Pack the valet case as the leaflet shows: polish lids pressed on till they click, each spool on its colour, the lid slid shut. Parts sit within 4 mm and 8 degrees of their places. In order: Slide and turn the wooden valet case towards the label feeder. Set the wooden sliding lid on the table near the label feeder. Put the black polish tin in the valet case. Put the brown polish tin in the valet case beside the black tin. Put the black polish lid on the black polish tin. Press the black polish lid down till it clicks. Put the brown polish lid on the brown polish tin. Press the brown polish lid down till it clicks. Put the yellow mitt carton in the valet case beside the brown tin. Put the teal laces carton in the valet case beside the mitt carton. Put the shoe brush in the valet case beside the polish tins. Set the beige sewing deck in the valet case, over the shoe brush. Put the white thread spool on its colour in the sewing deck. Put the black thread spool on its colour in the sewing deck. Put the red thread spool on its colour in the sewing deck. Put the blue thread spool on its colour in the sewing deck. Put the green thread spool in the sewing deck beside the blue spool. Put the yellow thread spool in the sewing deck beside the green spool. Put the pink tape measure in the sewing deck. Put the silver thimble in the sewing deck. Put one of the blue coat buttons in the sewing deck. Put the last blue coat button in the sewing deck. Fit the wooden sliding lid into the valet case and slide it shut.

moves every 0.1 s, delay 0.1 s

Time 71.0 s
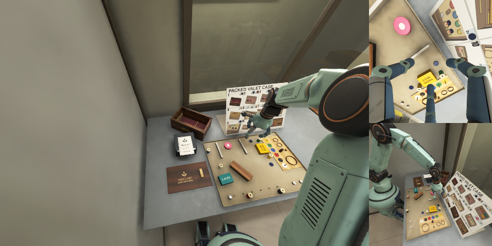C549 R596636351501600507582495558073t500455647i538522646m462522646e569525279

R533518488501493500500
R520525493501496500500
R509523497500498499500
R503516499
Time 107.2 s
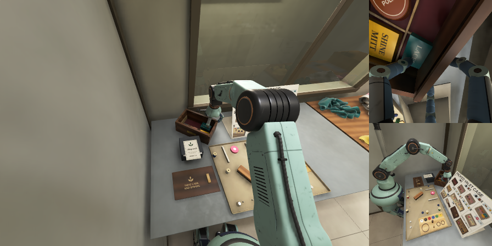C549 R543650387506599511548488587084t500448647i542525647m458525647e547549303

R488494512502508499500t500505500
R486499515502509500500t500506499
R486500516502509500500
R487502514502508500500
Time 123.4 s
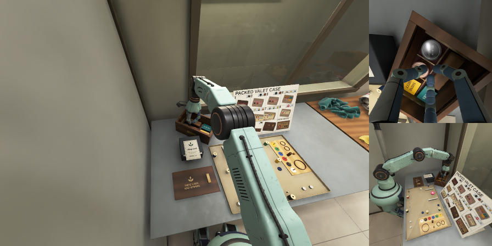C549 R509644382490598482547520586014t500484646i513507647m487508647e534567310

R500486500
R500493500
hold
hold
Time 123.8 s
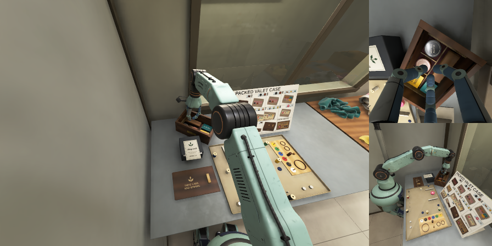C549 R508637382490598482547520586014t500484646i513507647m487508647e535565309

hold
hold
R507491497500499500500t500494500i506504500m494503500
R517484494500498500500
R533489488501497500500
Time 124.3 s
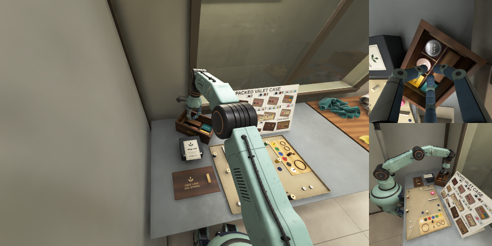C549 R510635382490598482547521586016t500483646i513508647m487508647e535564309

R546499482502495500500t500498500i503501500
R552503480503494500500
R552504480503495500500
R551504480502495499500
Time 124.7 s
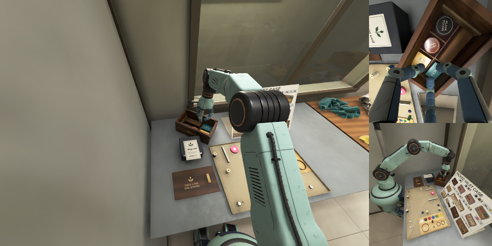C549 R528634375491598484541518590027t500478646i519511647m482511647e544548302

R552504480502494499500
R551504481502494499500
R551504481502495499500
R552504481502495499500
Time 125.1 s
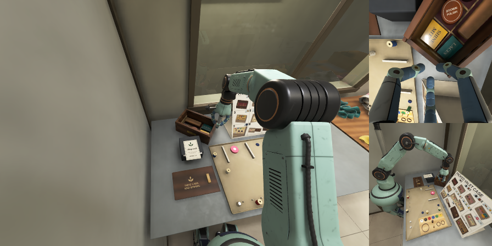C549 R551636367492599487533514593027t500478646i519511647m481511647e554538295

R551504481502495499500
R550504481502494499500
R551504480502494499500
R551504481502495499500
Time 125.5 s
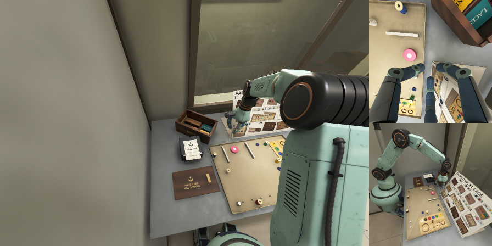C549 R574638358494599490525511596027t500478646i519511647m481511647e563533290

R551504481502495499500
R552504480502494498500
R552504480502494498500
R550504481502495499500
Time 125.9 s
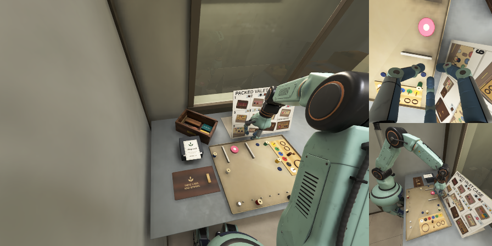C549 R597640350496600493517507598027t500478646i519511647m481511647e572531285

R550504481502495499500
R551504481502495498500
R552505481502495498500
R552505481502494499500
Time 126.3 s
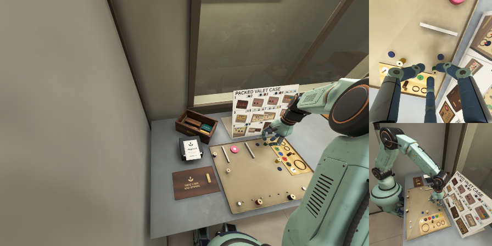C549 R619641341497600496509504600027t500478646i519511647m481511647e582532282

R550504481502494499500
R544505483502496498500
R537506486502497498500
R523510491501497499500
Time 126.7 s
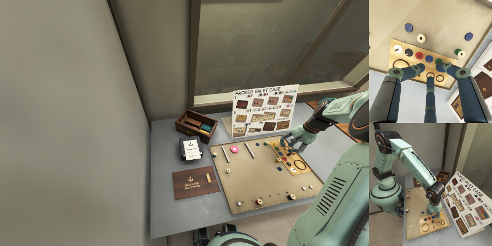C549 R641643333499600499501501600027t500478646i519511647m481511647e592535279

R510512496
R503508499
hold
hold
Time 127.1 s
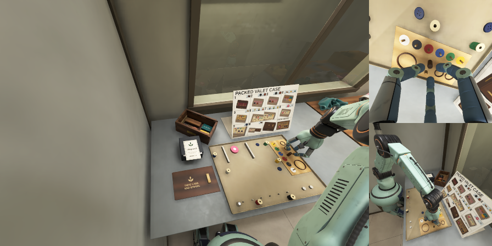C549 R648647331499600500498500600027t500478646i519511647m481511647e596538279

hold
hold
R500509500
R500518499
R500519499500501500500
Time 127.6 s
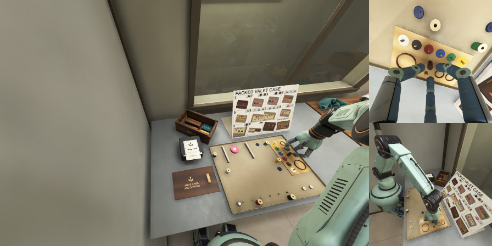C549 R648650331500600500498500600027t500478646i519511647m481511647e597539280

R500513500
R500506500
hold
R500500500
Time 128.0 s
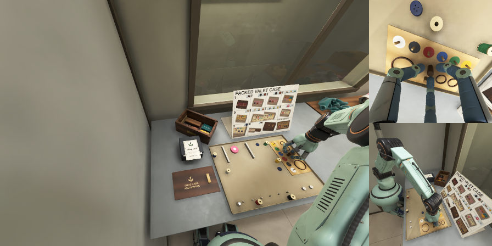C549 R648655331500600500499500600027t500478646i519511647m481511647e598541281

hold
Rt500505500i495497500m504498500
hold
Rt500505500m504498500
Rt500505500i495497500m505497500
Rt500505500i495497500
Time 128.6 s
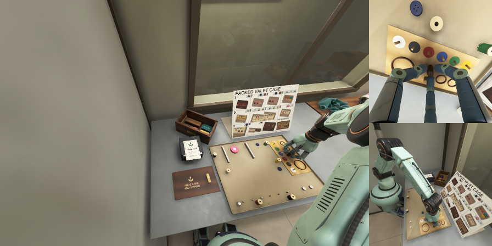C549 R648655331500600500499500600018t500483646i515508647m485509647e598541281

Rt500505500i495497500m505497500
Rt500501500i495497500m505497500
Rt500503498i495497497m505497497
Rt500510495i487492492m513493492
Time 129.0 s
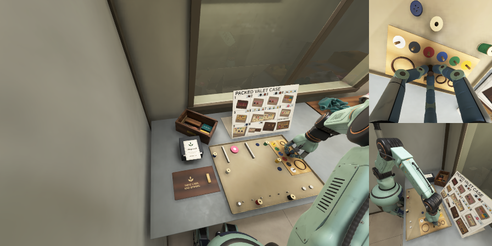C549 R648655331500600500499500600011t500486647i511506648m488507648e598541281

Rt500517491i480489485m520489486
R500498500t500518490i478488484m521488485
R500486500i479488485
R499471500t500516491
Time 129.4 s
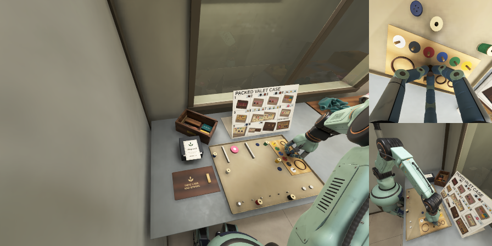C549 R648654330500600500499500600008t500488646i510506646m490506646e598541281

R497458501500502499500
R492452502500506499500t500515492i482489487m518489488
R480458505501517499500t500516491i480488486m520488486
R467469507501527499500
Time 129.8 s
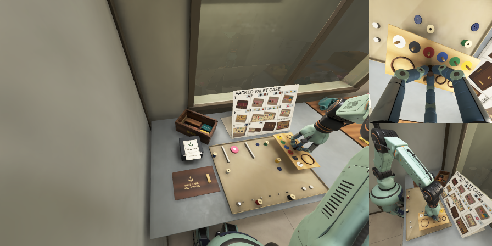C549 R645636331501600501507499600008t500488646i510506646m490506646e593533277

R460481509502533499500
R458492510502535500500
R457497511503536500500
R456497511503536500500
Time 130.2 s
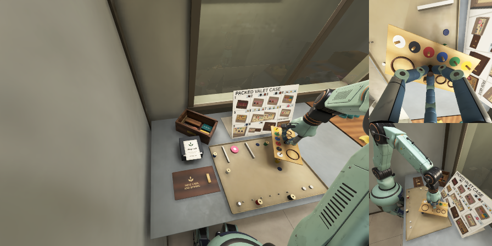C549 R627629335503600503554496584008t500488646i510506646m490506646e581525273

R455497511503535500500
R453497513504536500500
R452497514504536501500
R451497514504535501500
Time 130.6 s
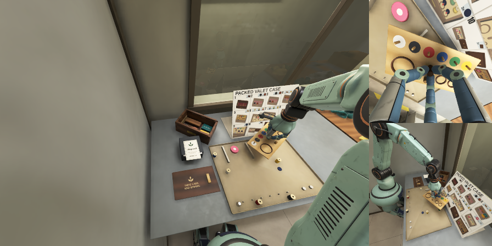C549 R607628341507600506590491543008t500488646i510506646m490506646e571520271

R449497516504534501500
R449497517504532501500
R449497519505530501500
R450497520505528502500
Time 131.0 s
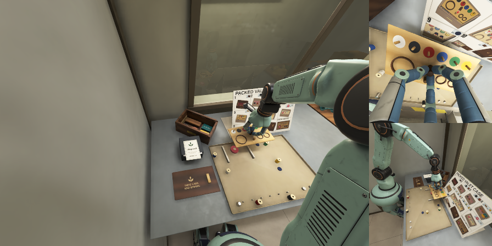C549 R585626348510599509599491495008t500488646i510506646m490506646e562518271

R450497521504525502500
R450497522503522502500
R451497523503517501500
R452497525503514501500
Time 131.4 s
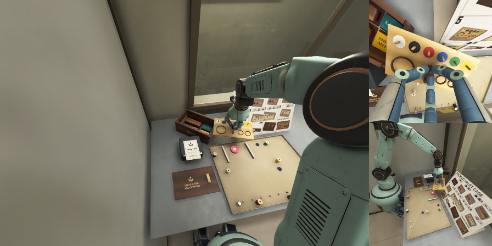C549 R563625357511599511591494460008t500488646i510506646m490506646e555520274

R452497526502511501500
R453497527501509501500i480487486
R453497527502508501500
R455498526502507501500
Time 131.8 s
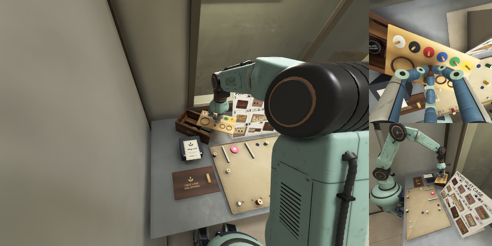C549 R542623369512599512584496445008t500488646i510506646m490506646e547526282

R460499523502506501500
R468502519501505501500
R479506512501503501500
R491510506501501500500
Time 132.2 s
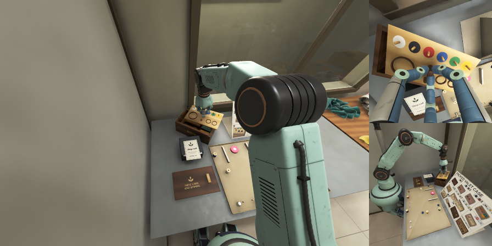C549 R525624378512598512578498438008t500488646i510505646m490506646e539534290

R497507502
hold
hold
hold
hold
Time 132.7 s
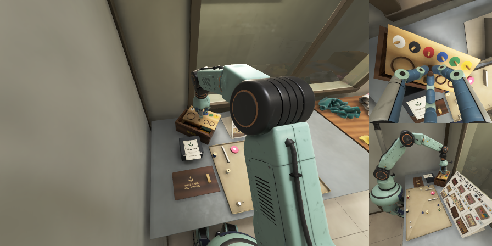C549 R524626379513598513578498438008t500488646i510505646m490506646e538536292

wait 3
Ri481487486m519487486
R496500499
R488499497
R484501495501500501500
R486505496
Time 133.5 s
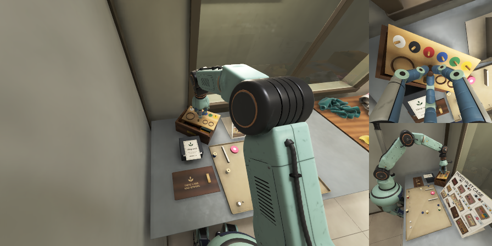C549 R522626379513598513578498438008t500488646i510505646m490506646e537536292

R491509498
R496511499
R498512499
R498512499
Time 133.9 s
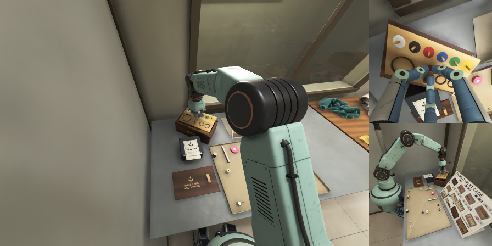C549 R517630378512598514578500438008t500488646i510505646m489506646e535537292

R497512499
R498513500
R500515500
R500515500499500502500
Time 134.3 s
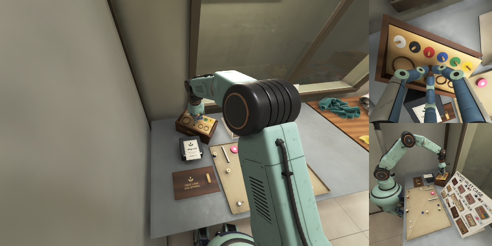C549 R516635377512598514578499438008t500488646i510505646m490506646e534538293

R501514501497500503500
R502512502495500505500
R503511503494500506500
R503509503494500506500
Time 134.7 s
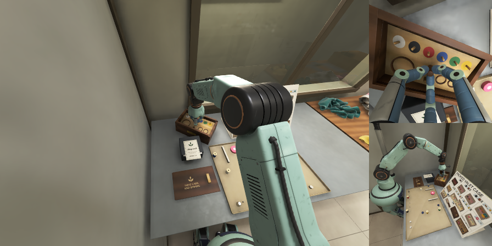C549 R517642378507599509578500438008t500488646i510505646m490506646e535542297

R502507502495500505500
R501504502497500504500
R500503501498500502500
hold
